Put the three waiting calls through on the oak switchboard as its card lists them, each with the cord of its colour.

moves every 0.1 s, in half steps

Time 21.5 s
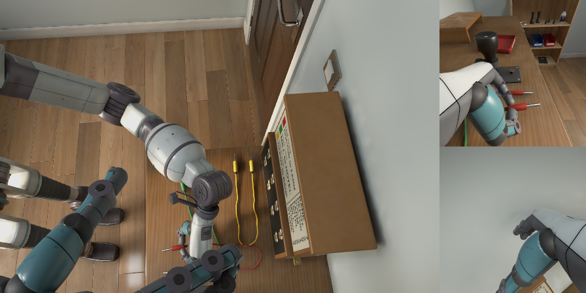C568 R489580261560534572579483442119t521486652i530630654m506630655e417645156 L478758270453588489467494594000t524459633i527431635m508445579e422737380

L509468525505460504500t502487494i502512494
L510468527505460504500t503485493i503513493
L510470527505462504500
L510470527505462504500t502484493i502514493
L510472527505462504500i499515492
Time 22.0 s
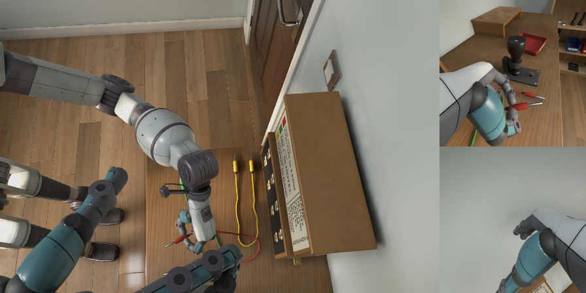C568 R489580261560534572579483442119t521486652i530630654m506630655e417645156 L481750277456587476436488576000t525458633i531431635m508444579e416738389

L508472528505462504500
L511470529505462504500
L510470527505462504500t504484491
L510470527505462504500
L508472528504462507500
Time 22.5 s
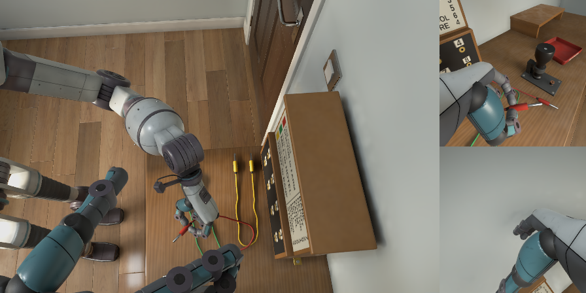C568 R489580261560534572579483442119t521486652i530630654m506630655e417645156 L484741284464586465414483547000t525458634i532432636m508444579e412739393

L508470528504462507500
L511472529503462505500
L511474529503462505500
L509476530503462505500
L510476531501462506500
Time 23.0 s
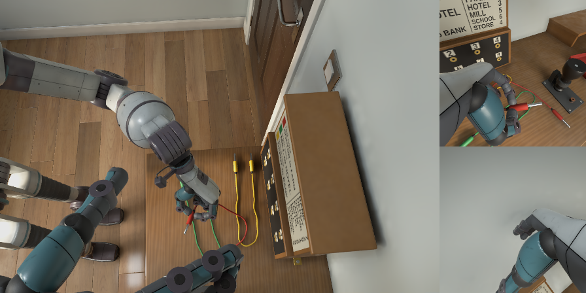C568 R490580261560534572579483442119t521486652i530630654m506630655e417645156 L487734292474585455404477513000t525458634i532432636m508444579e410741394

L511478533502462508500
L511480533502462508500
L514482534501462506500t505483491
L514486534501462506500
L513488537501462506500e499500498
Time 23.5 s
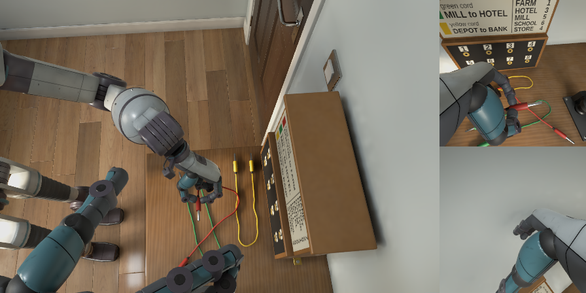C568 R490580261560534572579483442119t521486652i530630654m506630655e417645156 L491729301486584448407471478000t525458634i532432636m508444579e409742393

L513492537499462506500e497502499
L513496537499462506500t504485492i498513491
L511504538500462507500t504484492i499514491
L513504537499462506500
L512508535499462506500i502513493
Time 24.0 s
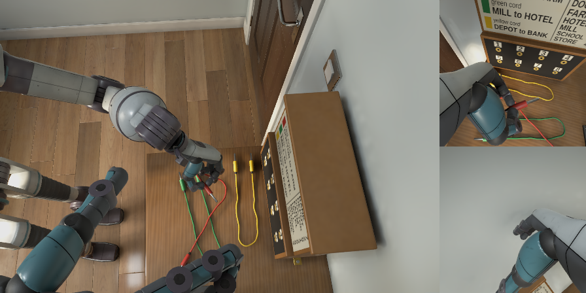C568 R490580261560534572579483442119t521486652i530630654m506630655e417645156 L495728311501583444422465447000t527458633i527432636m508444579e407744391

L512512535499462506500t503484492
L512516535497462507500
L513518532496462505500
L513520532498462504500
L513518532498462504500e489510486
